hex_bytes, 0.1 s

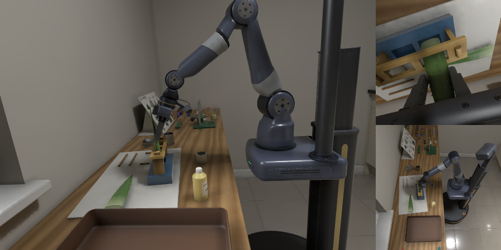R -136 236 831, -38 92 -8, 3 -7 -100, 41. Base. Camera 1233, -2 24 97, 100 8 0

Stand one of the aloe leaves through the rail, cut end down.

81A7F9847800800800A39800800800
